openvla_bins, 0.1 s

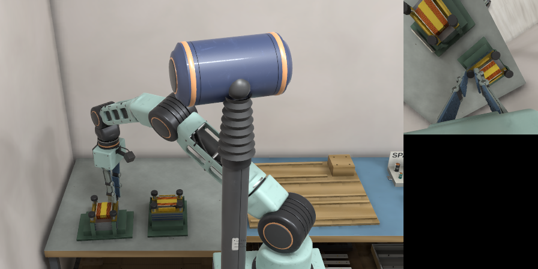R -273 185 1766, 1 86 51, -35 48 -80, 20. Base. Camera 1170, -1 -85 -52

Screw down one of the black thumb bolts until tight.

128 128 128 128 128 128 22 128 128 128
